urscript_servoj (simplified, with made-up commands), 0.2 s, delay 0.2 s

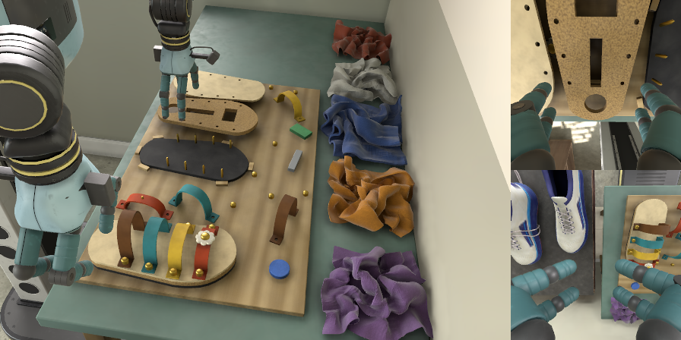R joints -51 86 73 116 -82 111 113, 353 -426 246, 0 0 -100, 0 100 0, 39, tips 19 -28 112, 19 28 112, -19 28 112, -19 -28 112. L joints 90 50 -105 138 -101 80 -2, 304 131 70, 0 0 -100, -1 -100 0, 109, tips 19 63 131, 19 -63 131, -19 -63 131, -19 62 131. Torso joints 666. Base. Camera 569 -697 663, -7 72 -69, 99 14 4
right: servoj([-0.8823, 1.4996, 1.2761, 2.0181, -1.4358, 1.9427, 1.9795])
right: rq_move(165)
right: set_thumb([0.019, -0.028, 0.112])
right: set_index([0.019, 0.028, 0.112])
right: set_middle([-0.019, 0.028, 0.112])
right: set_ring([-0.019, -0.028, 0.112])
left: servoj([1.5759, 0.8811, -1.8323, 2.4097, -1.7669, 1.3966, -0.0327])
left: rq_move(6)
left: set_thumb([0.019, 0.063, 0.131])
left: set_index([0.019, -0.063, 0.131])
left: set_middle([-0.019, -0.063, 0.131])
left: set_ring([-0.019, 0.062, 0.131])
set_torso([0.666])
set_base([0.000, 0.000, 0.0000])

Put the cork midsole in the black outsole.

left: servoj([1.5472, 0.8694, -1.8552, 2.3906, -1.8088, 1.3778, -0.0228])
left: rq_move(7)
left: set_thumb([0.019, 0.062, 0.131])
left: set_ring([-0.019, 0.063, 0.131])
